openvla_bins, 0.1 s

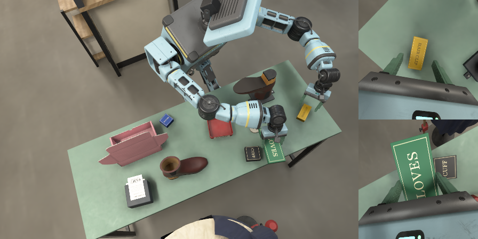R 469 123 1302, 14 69 71, -99 17 3, 84. L 704 -75 1395, -10 66 75, -83 -47 30, 75. Base. Camera 1376, -10 -41 -91

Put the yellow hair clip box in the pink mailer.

128 128 128 128 128 128 190 128 133 135 127 127 128 174 128 128 128
